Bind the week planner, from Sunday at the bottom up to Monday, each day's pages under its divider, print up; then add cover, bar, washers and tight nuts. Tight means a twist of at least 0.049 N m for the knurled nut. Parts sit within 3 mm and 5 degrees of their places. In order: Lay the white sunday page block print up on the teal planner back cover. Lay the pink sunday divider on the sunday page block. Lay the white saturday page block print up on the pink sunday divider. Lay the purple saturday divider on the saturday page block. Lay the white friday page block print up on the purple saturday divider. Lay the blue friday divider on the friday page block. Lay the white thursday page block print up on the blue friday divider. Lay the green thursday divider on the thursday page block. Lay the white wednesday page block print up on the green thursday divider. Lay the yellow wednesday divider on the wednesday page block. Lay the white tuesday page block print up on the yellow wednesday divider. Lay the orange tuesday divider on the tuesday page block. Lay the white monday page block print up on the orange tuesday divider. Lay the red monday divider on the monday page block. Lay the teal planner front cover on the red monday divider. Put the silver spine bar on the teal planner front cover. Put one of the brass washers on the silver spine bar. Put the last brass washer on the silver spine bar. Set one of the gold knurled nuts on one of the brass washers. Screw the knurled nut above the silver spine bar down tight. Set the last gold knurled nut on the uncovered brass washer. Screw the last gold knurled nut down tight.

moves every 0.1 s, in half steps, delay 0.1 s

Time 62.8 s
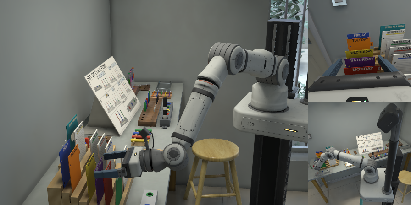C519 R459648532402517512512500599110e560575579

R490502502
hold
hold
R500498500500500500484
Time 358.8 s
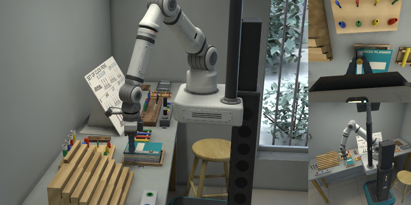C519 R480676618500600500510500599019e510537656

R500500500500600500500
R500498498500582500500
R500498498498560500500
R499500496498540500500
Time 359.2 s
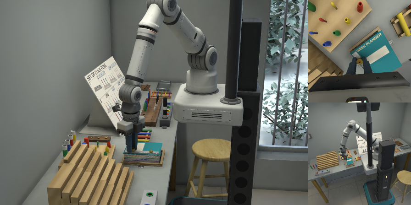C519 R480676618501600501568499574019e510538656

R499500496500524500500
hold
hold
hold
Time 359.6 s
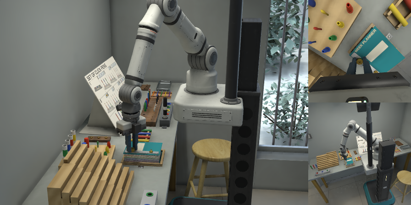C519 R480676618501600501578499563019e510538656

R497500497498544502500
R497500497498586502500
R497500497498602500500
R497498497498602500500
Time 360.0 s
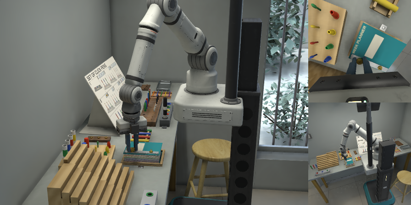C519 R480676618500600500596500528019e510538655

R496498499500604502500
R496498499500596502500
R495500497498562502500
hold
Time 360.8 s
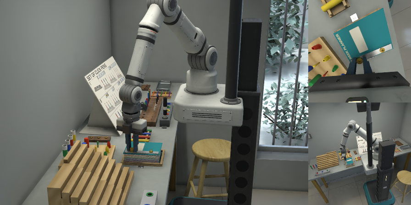C519 R480676618501600500589500455019e510538655

R496500501500500502507
hold
hold
R498500500500492500500
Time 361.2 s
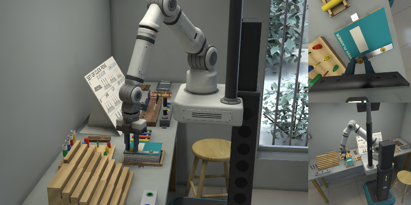C519 R480676618500600500589500455026e510538655

R500498500500454500500
R500500500500414500500
R500500500500394500500
R500500500500390500500
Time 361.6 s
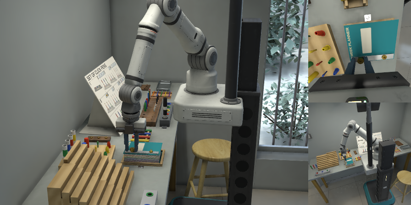C519 R480676618500600500600500495026e510538656

R500498500500390500500
R500500500500390500500
R500500500500390500500
R500500500500392500500
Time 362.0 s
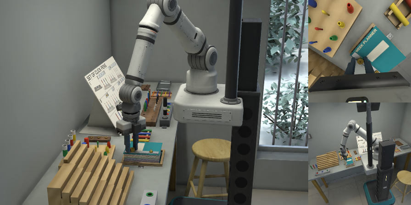C519 R480676618500600500572500570026e510537656

R500498500500392500500
R502500500500390500500
R500500500502390500500
R500500500502398500500
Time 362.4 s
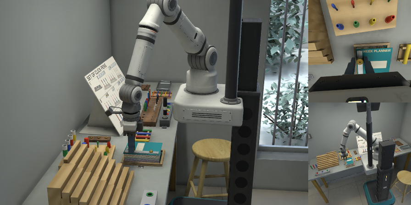C519 R480676618500600500499500600026e510537656

R500500500500436500500
R500500502500476500500
hold
R500498500500500500474
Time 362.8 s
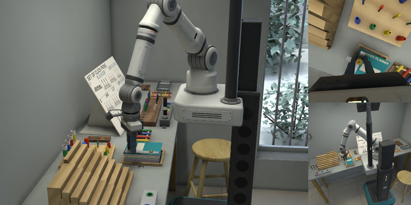C519 R480676618500600500460500592026e510538656

hold
hold
hold
hold
hold
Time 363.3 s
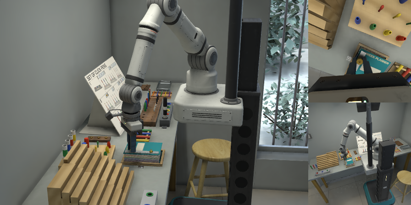C519 R480676618500600500460500592019e510537656

R500500500500508500500
R500500500500544500500
R500500500500582500500
R500500500500602500500
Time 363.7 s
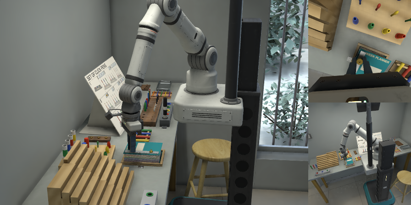C519 R480676618500600500472500596019e510537656

R500500498498606500500
R500500498498606500500
R500500498498606500500
R500500498500606500500
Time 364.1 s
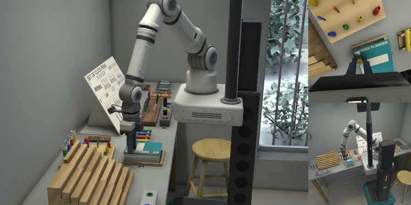C519 R480676618500600500546500589019e510537656

R500500498500606500500
R499500496498606500500
R497500497498602500500
R497500497500584500500
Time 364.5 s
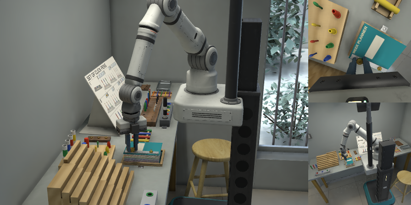C519 R480676618500600500595499531019e510537656

R495500497500562502500
R495500497498538502500
R496500499498522502500
hold
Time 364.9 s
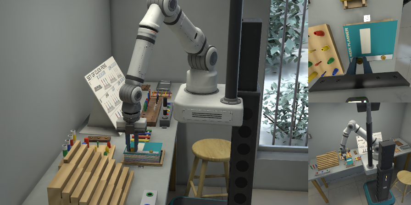C519 R480676618501600500599499484019e510538656

hold
R496500499500502500500
hold
hold
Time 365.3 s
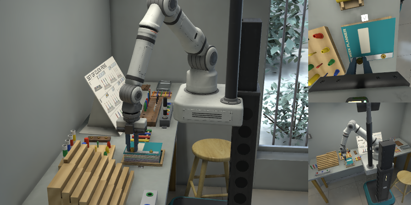C519 R480676618501600500598499480019e510537656

R496500499498500502510
hold
hold
hold
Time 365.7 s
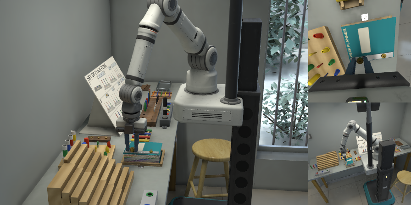C519 R480676618500600500598500479028e510537656

hold
hold
R500488500
R498476502
R496464519500490500500
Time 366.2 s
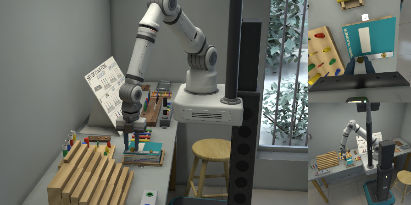C519 R480675618500600500598500479029e511537656

R492460539500480500500
R489468566502472500500
R483480588502466500500
R484482598500464500500
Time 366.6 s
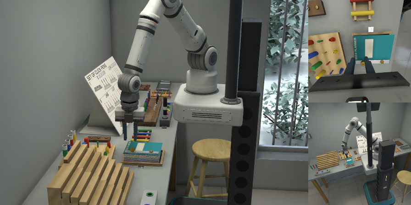C519 R478668628500600500600500495029e512530663

R486476602500462500500
R493472602500462500500
R494470600502462500500
R496468599502464500500
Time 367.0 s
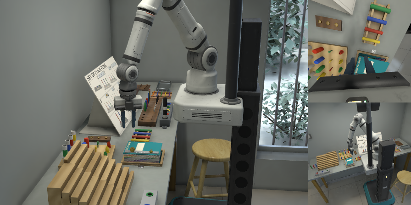C519 R475663650500600499597500523029e511523677

R496466599502464500500
R496466599500462500500
R496466597500462500500
R496468599502462500500
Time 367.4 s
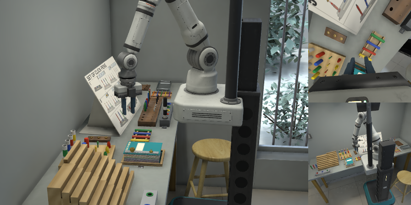C519 R474655672500600499587501549029e514516691

R497470601502462500500
R497472601502462500500
R499474601502462502500
R501476602502462502500
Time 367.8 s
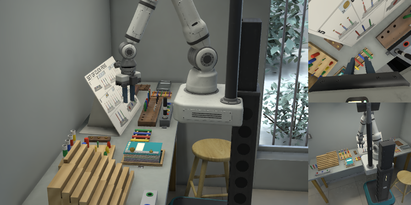C519 R473649693500600499570500571029e520511704

R503478602502462500500
R503482604502464500500
R503486604502464500500
R505488603502462500500
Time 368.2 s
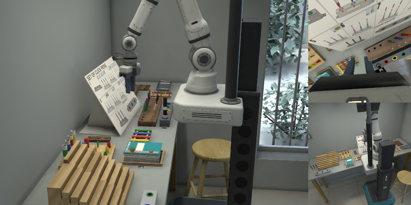C519 R474645715500600499548501588029e525508714

R506488605502462500500
R508492605502462500500
R510494604502462500500
R510496604502462500500
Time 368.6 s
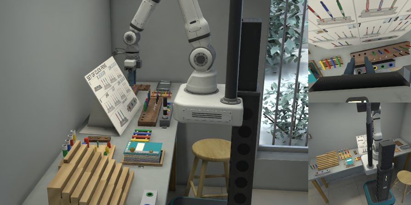C519 R476643738500600499522501598029e528508722

R510498606502462500500
R512500606502462500500
R510500606502462500500
R510500606502462500500
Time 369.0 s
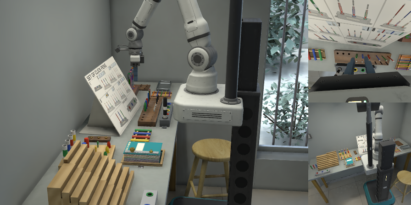C519 R479642760500600499494501600029e528509731

R508502607502464500500
R506500605502464500500
R504500606502462500500
R504502606502462500500
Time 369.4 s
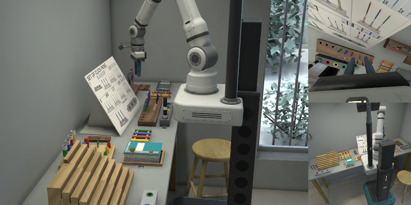C519 R481642783500600499467501594029e526512742

R502502608502462500500
R502500608500462500500
R500500609500462500500
R498502609502464500500
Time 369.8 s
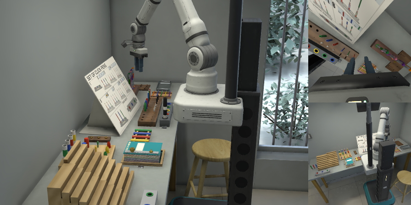C519 R481642806500600499442501581029e524517754

R498502609502464500500
R496500610498462502500
R496500610495462503500
R496502610494464501500
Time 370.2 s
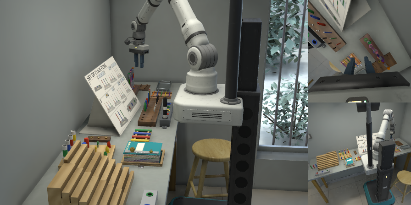C519 R481643829499600498422501562029e522525767

R494502608493464504500
R494502608493464504500
R496506608493466504500
R495518604493470506500
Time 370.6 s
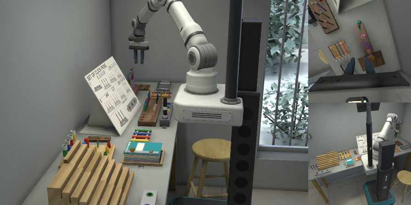C519 R480643853499600491408502539029e520539783

R493536594493474506500
R491564568493478506500
R491588543493484504500
R492600518495492503500
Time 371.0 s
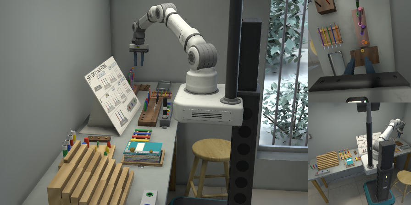C519 R479654870497599484402501521029e518563798

R492600502495498503500
R492588494
R494574491
R494552493
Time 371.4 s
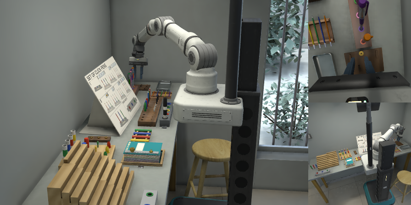C519 R477674870496598481402500519029e516580803

R497532495
hold
R500502500
hold
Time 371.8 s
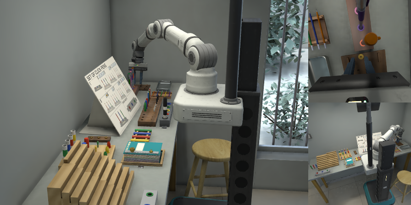C519 R476680869496598481402500519029e515584804

R500500500
hold
R498506498
R494514499
R494522499
R496526499
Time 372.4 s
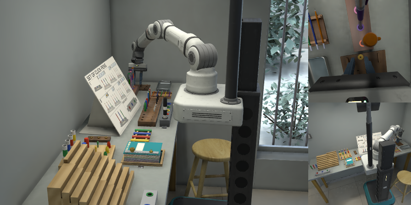C519 R476682869496598481402500519029e515585804

R498524498
R500516498
R500508500
hold
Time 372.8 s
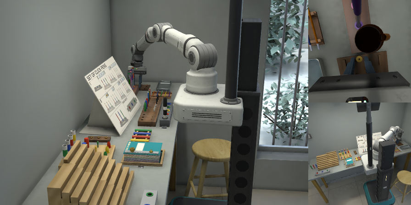C519 R475686869496598481402500519029e514589804

hold
R500500500500500500496
hold
hold
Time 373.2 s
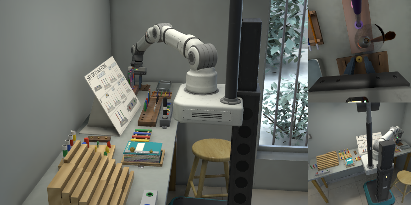C519 R475687869496598481402500519028e514589804

R502500498500500500496
hold
R500498500500500500496
hold
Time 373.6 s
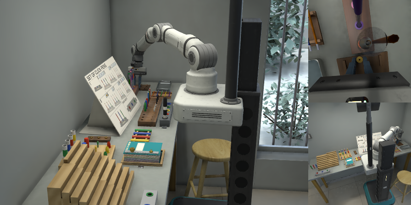C519 R475687869496598481402500519020e514589804

hold
hold
R500500500500500500496
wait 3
R501498506
R503496512
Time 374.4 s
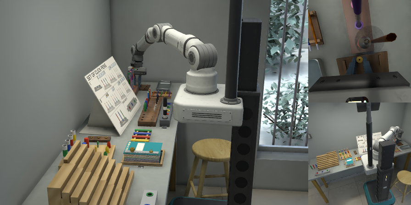C519 R475687869496598481402500519019e514589804

R504498519
R506498525
R505502521
R503502514500500500510
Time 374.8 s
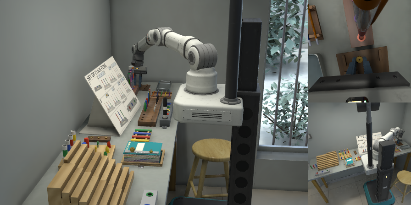C519 R476686873496598481402500519019e515595805

R501502506500500500509
hold
hold
R500500500502500500500
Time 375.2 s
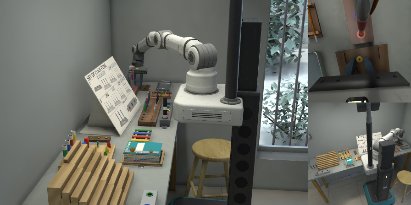C519 R476687875496598481402500519028e516599806

R500500500512500497500
R500500498519500496500
R500498498523500495500
R500500498523500495500
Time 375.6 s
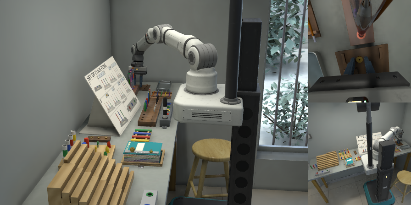C519 R476687874498600491402500519028e515591805

R500500500516500498500
hold
R500500500
hold
